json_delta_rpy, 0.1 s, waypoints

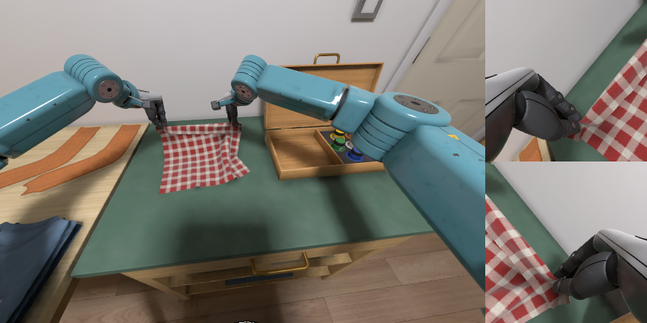R 732 -38 93, 14 -1 -99, 97 20 14, 0, tips 15 40 125, 21 52 126, 4 51 125. L 730 201 104, 15 0 -99, -97 21 -14, 0, tips 14 -37 125, 23 -47 125, 5 -48 125. Base. Head -7 45. Camera 228 -10 394, 70 -9 -70, -12 -99 0

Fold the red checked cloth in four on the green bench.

{"right": {"position": {"x": 20.8, "y": -0.3, "z": -14.1}, "rotation": {"roll": 0.5, "pitch": 0.1, "yaw": 0.0}, "grip": 0.01, "thumb": {"thumb_x": 2.2, "thumb_y": 17.0, "thumb_z": -5.9}, "index": {"index_x": -1.3, "index_y": -11.9, "index_z": -4.8}, "middle": {"middle_x": 0.3, "middle_y": -5.2, "middle_z": -2.8}}, "left": {"position": {"x": 21.1, "y": 0.1, "z": -14.3}, "rotation": {"roll": 0.1, "pitch": 0.1, "yaw": 0.0}, "thumb": {"thumb_x": 2.5, "thumb_y": -15.9, "thumb_z": -5.6}, "index": {"index_x": -3.2, "index_y": 8.5, "index_z": -3.4}, "middle": {"middle_x": 0.2, "middle_y": 4.3, "middle_z": -2.2}}, "base": {"forward": 0.2, "left": 0.2, "turn_left": 0.0}, "head": {"pan": 0.1, "tilt": 0.0}}
